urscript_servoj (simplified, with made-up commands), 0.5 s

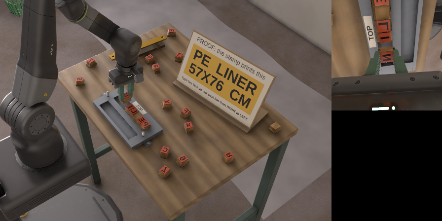R joints -13 31 112 2 44 101, 396 14 64, -12 -1 -99, -99 0 12, 26. Torso joints 429. Base. Camera -72 -870 1114, 39 53 -75, 81 -59 0
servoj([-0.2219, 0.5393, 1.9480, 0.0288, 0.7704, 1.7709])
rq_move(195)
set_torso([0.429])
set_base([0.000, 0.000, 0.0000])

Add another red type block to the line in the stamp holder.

servoj([-0.1982, 0.5973, 1.9563, 0.0455, 0.7052, 1.7320])
rq_move(225)
set_base([0.000, 0.000, 0.0003])
